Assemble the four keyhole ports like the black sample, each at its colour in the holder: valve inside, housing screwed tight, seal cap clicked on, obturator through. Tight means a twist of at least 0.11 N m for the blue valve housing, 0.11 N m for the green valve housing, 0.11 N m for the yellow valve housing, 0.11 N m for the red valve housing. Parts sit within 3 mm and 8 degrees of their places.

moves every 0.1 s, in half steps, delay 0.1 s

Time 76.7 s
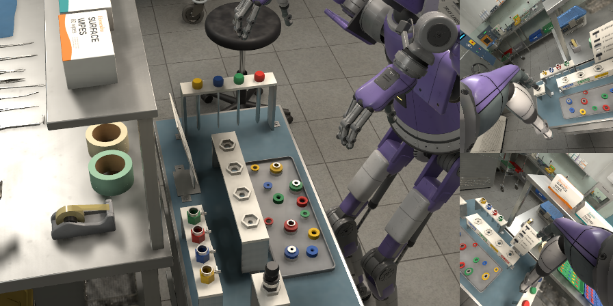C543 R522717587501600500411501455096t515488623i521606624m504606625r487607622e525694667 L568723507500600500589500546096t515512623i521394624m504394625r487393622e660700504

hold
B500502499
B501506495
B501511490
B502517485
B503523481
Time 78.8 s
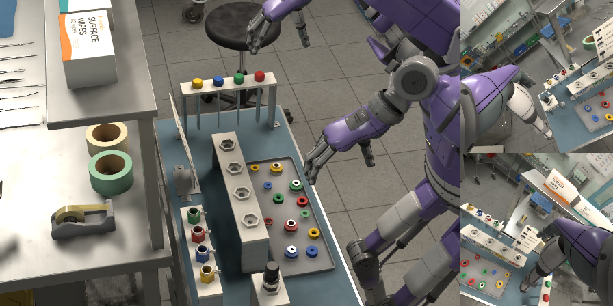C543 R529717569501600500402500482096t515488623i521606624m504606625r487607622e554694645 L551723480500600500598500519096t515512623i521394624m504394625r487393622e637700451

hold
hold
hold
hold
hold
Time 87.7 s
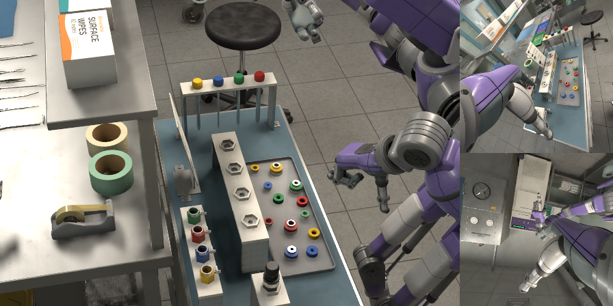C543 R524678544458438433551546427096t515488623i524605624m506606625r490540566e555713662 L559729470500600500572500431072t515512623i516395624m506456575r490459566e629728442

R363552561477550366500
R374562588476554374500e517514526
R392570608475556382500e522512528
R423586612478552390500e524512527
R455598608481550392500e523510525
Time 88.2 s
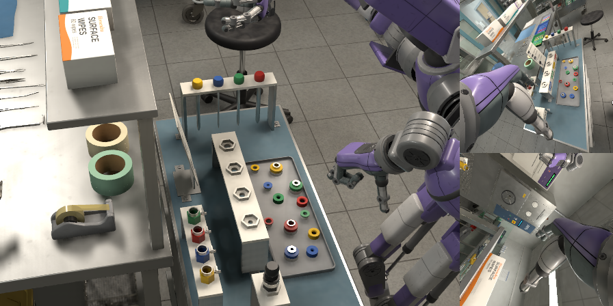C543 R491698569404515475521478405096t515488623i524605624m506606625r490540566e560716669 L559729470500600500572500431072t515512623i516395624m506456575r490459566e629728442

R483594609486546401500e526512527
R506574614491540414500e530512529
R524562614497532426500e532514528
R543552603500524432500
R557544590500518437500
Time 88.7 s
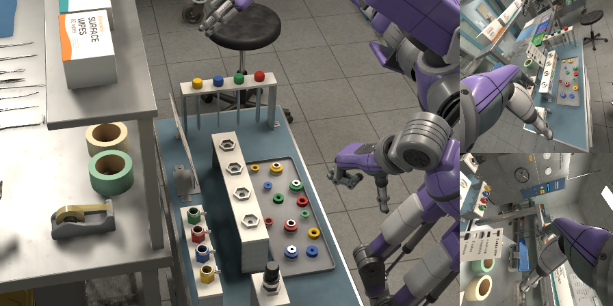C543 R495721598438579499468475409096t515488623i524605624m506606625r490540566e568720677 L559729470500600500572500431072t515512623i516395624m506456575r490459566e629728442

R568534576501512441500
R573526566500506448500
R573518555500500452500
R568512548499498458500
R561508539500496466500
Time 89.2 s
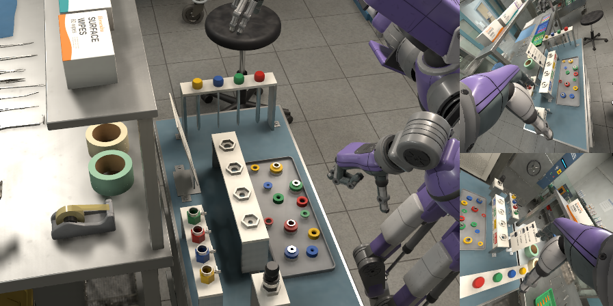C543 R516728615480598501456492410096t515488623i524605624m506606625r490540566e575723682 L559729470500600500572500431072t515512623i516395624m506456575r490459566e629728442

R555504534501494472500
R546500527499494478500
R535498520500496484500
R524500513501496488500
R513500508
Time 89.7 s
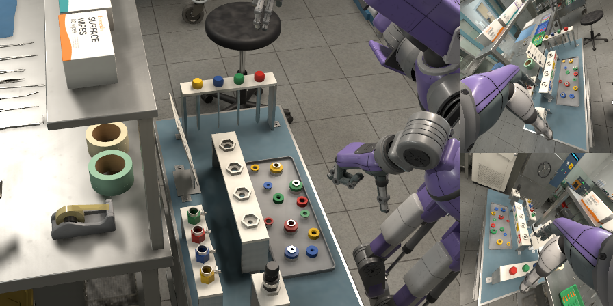C543 R528729622499600500460499409096t515488623i524605624m506606625r490540566e579725684 L559729470500600500572500431072t515512623i516395624m506456575r490459566e629728442

hold
hold
R500502498i500498501 L498502500
R500516498t500506501i500491501m500494500 L483512508t500494501i499505501
R498536498500500498500t500511501i500486501m500488500 L464524519498502500500t500489501i499511501
R498558500t500511501i500488500m500488500 L443538531t500488501i500511501
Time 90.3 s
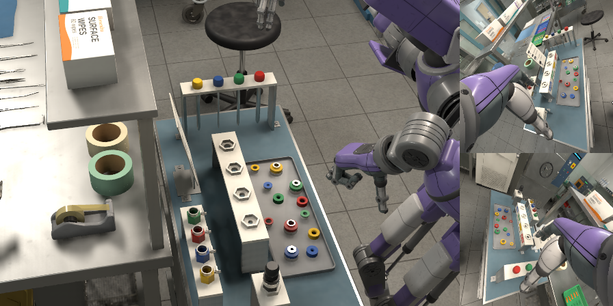C543 R529731622500600500460500408095t515491624i524599626m506603625r490540566e580726685 L556731471500600500572500431067t515509624i515398625m506456575r490459566e627727442

R498572500t500512500i500490499m500488500 L428550539500502500500t500487500i500512500
R500570500t500513500i500489500m500488500 L421556544500502500500t500487500i500513500e452494506
R500560500t500513500i500488500m500488500 L419556544500502502500t500487500i500513500e447490509
R500546500t500513500i500488500m500488500 L419554542500502502500t500486500i500513500
R500534500t500511500i500495500m500489500 L419556542500504502500t500494500i500505500m500500499
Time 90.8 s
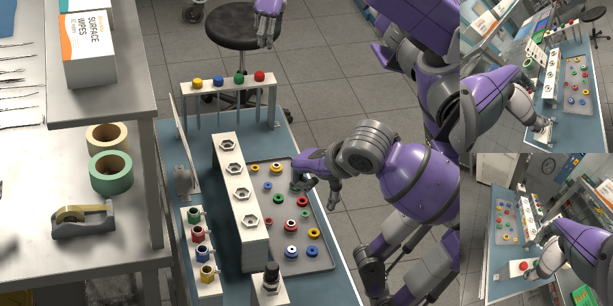C543 R528748622501600500460500408056t515510624i524580625m506584625r490540566e586732688 L537744482500600500571499429037t515489624i515418625m506456575r490459566e614726443

R500518500t500503500i500496500m500495500 L415558545t501483498i502516498m500500497r500500497
Rt500502500m500496500 L417556545500502500500t500499500i500503500m500500499r500501500
Rt500501500 L419556544500502500500t500499500m500500501
R500500500t501512498i499494499m500493498r500500498 L417558545500502502500r500500501
Rt500501500i500499500m500499500r499500500 L417556543500502502500e426508537
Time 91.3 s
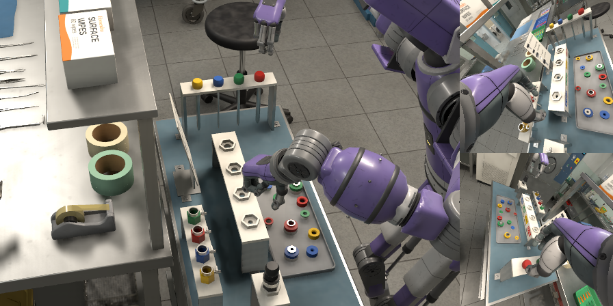C543 R528751622500600500460500408042t515518624i524575625m506575625r490540566e587733688 L515759494501600500569499427024t515480624i515426625m506456574r490460566e594728450

Rt500499500r500500501 L419554542500502502500e430508541
Rt499496501r500500501 L419554544500502502500
L417558545500502502500
Ri500501500 L419554542500502502500
L422552540498502502500
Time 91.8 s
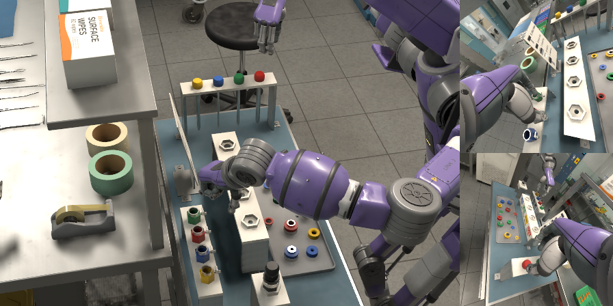C543 R528751622500600500460500408039t515519624i524574625m506574625r490540566e587732688 L493774505501600500567500426025t515481624i515426625m506456574r490460566e575733464

L439544532
L460530519
L481514508500500502500
hold
hold
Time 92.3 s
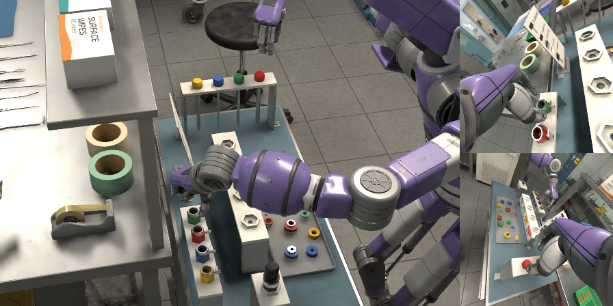C543 R528751622500600500460500408040t515519625i524574625m506574625r490540566e587732688 L482782511500600499566500425025t515481624i515426625m506456574r490460566e567737473

hold
L500512500
L502526500
L502532500
L500526498e500506500
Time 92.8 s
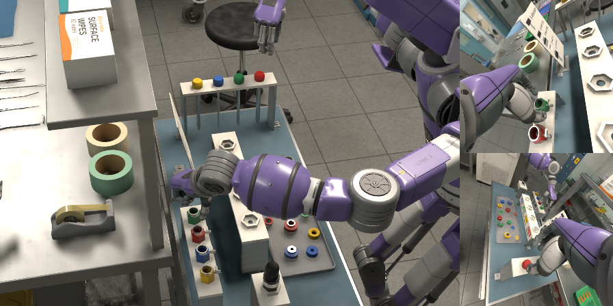C543 R528751622500600500460500408040t515519625i524574625m506574625r490540566e587733688 L482787511500600499566500425025t515481624i515426625m506456574r490460566e567739472

hold
L500506500
hold
hold
Lt500497500i500502500
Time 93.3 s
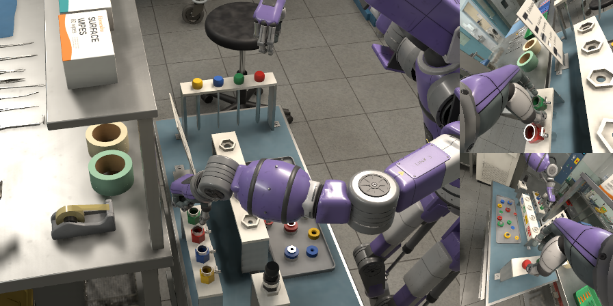C543 R528751622500600500460500408040t515519625i524574625m506574625r490540566e587732688 L482789511500600499566500425024t515480624i515426625m506456574r490460566e567739472

Lt500495500i500504500
Li500504500
Lt500496500i500504500
Lt500497500i500504500
Lt500497500i500504500
Lt500497500i500504500
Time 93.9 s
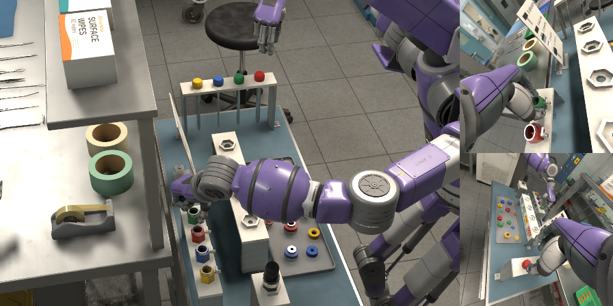C543 R528751622500600500460500408040t515519625i524574625m506574625r490540566e587732688 L482789511500600499566500425015t516474624i516432625m506456574r490460566e567739472

Lt500496500i500504500
Lt499499500i499500500
Lt500497499i500504499m500500499
L500496500t500495499i500506499m500500497r500500497
L500478500i501507499
L500456500m500500497r500500497
L500434500t501494499m500500497r500500497
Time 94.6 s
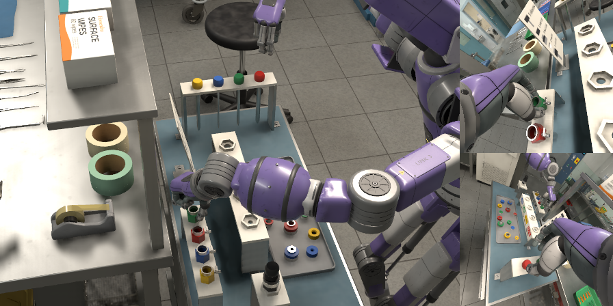C543 R528751622500600500460500408040t515519625i524574625m506574625r490540566e587732688 L482784511500600499566500425013t515473624i515434626m506456571r490460563e567737472

L500418500m500500497r500500497
L500410502m500500497
L502412504500496498500t500494499m500500497r500499498e501452508
L520426512500468498500e522444481
L537444522500440500500
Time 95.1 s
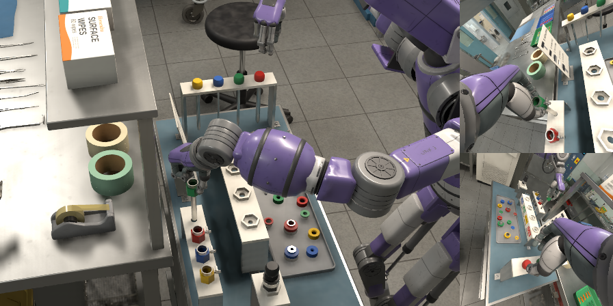C543 R528751622501600500460500408040t515519625i524574625m506574625r490540566e587733688 L483763512500600499573499431013t515473625i515434626m506456567r490459559e568725472

L548464528500424502500
L550482530502420500500
L548492532502418500500
L551492534502414500500e508444517
L555490536502408500500e493440539
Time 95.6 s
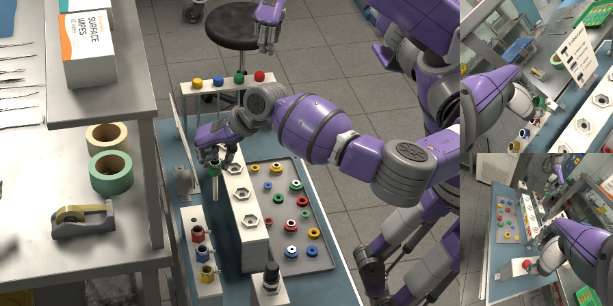C543 R528751622501600500460500408040t515519625i524574625m506574625r490540566e587732688 L496757520500600499600500497013t515473625i515434626m506456567r490459559e576711468

L559490537500402500500e479440561
L557498535500404500500
L542518529500424500500
L524538517500452498500
L513544508
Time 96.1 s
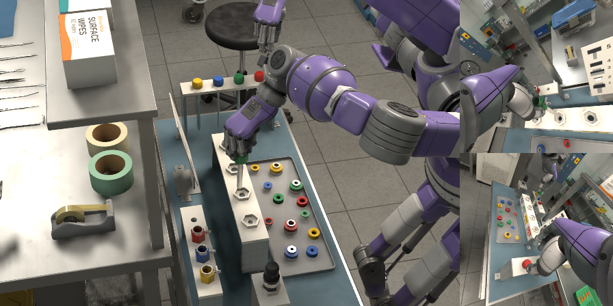C543 R528751622500600500460500408040t515519625i524574625m506574625r490540566e587733688 L508760528499600499577501564013t515473625i515434626m506456567r490459559e570703481

L504530501502494498500
L502516502
hold
hold
hold
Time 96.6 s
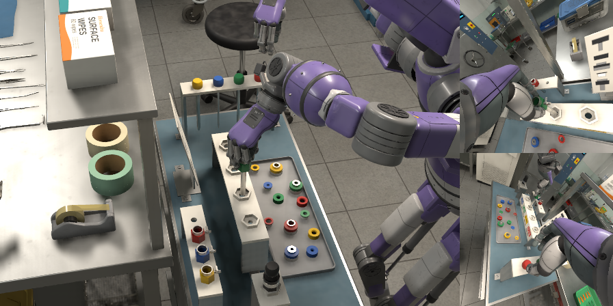C543 R528751622500600500460500408040t515519625i524574625m506574625r490540566e587733688 L509764528500600500575500566013t515473625i515434626m506456567r490459559e569705482

hold
hold
hold
L498500498
L496502497
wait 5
L500502500
L500506500
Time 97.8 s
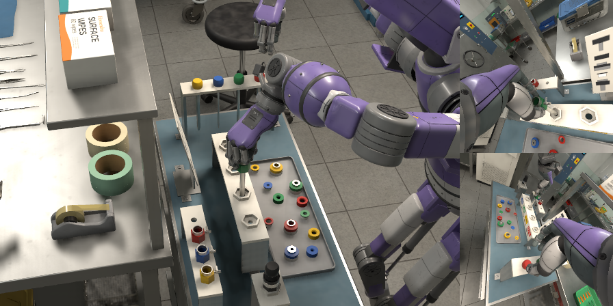C543 R528751622500600500460500408040t515519625i524574625m506574625r490540566e587733688 L509765528500600500575500566013t515473625i515434626m506456567r490459559e569705481

L502508500
L502510500
L500506500
hold
hold
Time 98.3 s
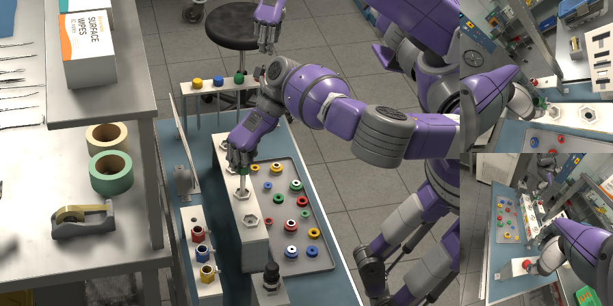C543 R528751622500600500460500408040t515519625i524574625m506574625r490540566e587733688 L509766528500600500575500566013t515473625i515434626m506456567r490459559e568706481

hold
L500520500e497502504
L500542500
L500560500
L500564502
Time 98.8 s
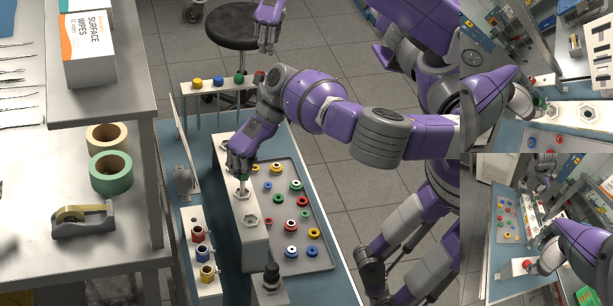C543 R528751622500600500460500408040t515519625i524574625m506574625r490540566e587733688 L509774528500600500575500566013t515473625i515434626m506456567r490459559e567709482

L500560502500498500500
L500548502
L500534500
L502526500e496506502
L500514498
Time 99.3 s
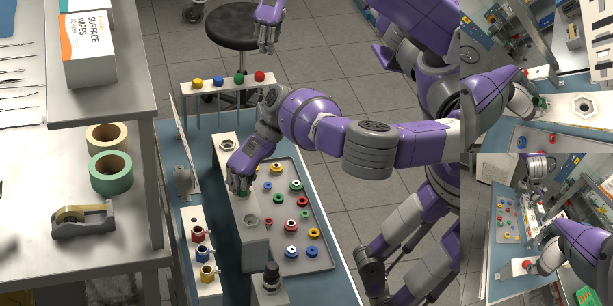C543 R528751622500600500460500408040t515519625i524574625m506574625r490540566e587733688 L509786528500600500575500566013t515473625i515434626m506456567r490459559e564715482

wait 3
Lt501497499i500503499
Lt500499500i500499500
Lt500501500
Lt500501500i500498500
Lt500502500i500498500
Lt500503500i500497500
Lt500506500i500493500m500500502r500501503
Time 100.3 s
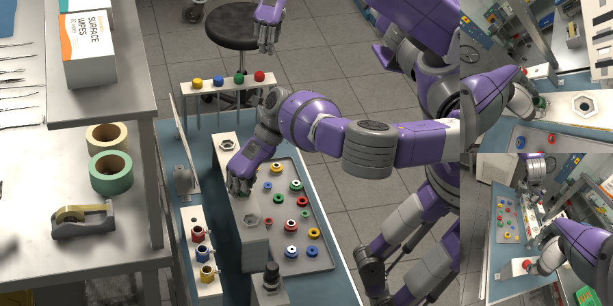C543 R528751622500600500460500408040t515519625i524574625m506574625r490540566e587733688 L509786528500600500575500566017t515476625i515431626m506456567r490459559e564715482

Lm500500505r500501505
Lm500500506r500501505
Lm500500505r500500504
Lm500500503
hold
